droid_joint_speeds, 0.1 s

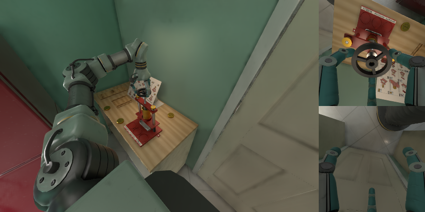R joints 81 59 -67 123 -135 134 126, 399 -288 283, 0 0 -100, 37 93 0, 142, tips 0 -82 147, 71 41 147, -71 41 147. L joints 112 74 -98 88 -131 129 104, 433 525 332, 0 0 -100, -72 69 0, 82, tips 0 49 146, 43 -24 146, -43 -25 146. Torso joints 400. Base. Head 44 39. Camera 87 60 686, 56 53 -64, 69 -72 0

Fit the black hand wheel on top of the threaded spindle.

[0.00, 0.00, 0.00, 0.00, 0.00, 0.00, 0.00, 0.00, 0.000, 0.000, 0.000, 0.000, 0.000, 0.000, 0.000, 0.000, 0.000, 0.00, 0.01, 0.01, -0.02, 0.02, 0.00, 0.00, 0.53, 0.000, 0.000, 0.000, 0.000, 0.000, 0.000, 0.000, 0.000, 0.000, 0.000, 0.000, 0.000, 0.00, 0.00, 0.00]
